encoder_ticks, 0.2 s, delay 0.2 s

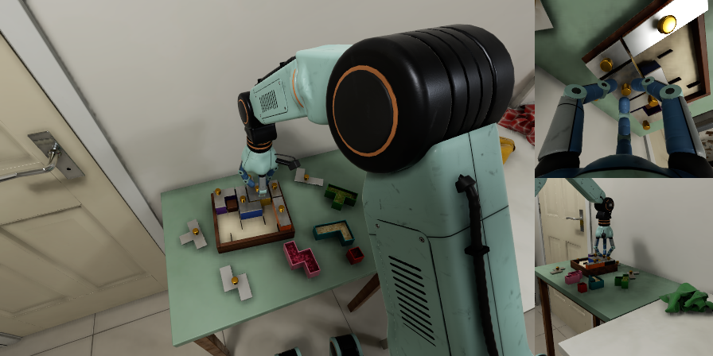R joints -12 25 93 -1 52 -105, 491 115 85, -1 3 -100, -46 89 3, 25, tips 0 -20 146, 18 10 146, -18 11 146. Torso joints 192. Base. Camera 53 193 638, 63 -15 -76, -22 -97 0
1910,2330,3109,2040,2635,854,25,0,-20,146,18,10,146,-18,11,146,192,0,0,2048

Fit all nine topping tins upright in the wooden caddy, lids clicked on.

1980,2325,3075,2044,2672,637,26,0,-21,146,18,11,147,-18,11,147,192,0,0,2048
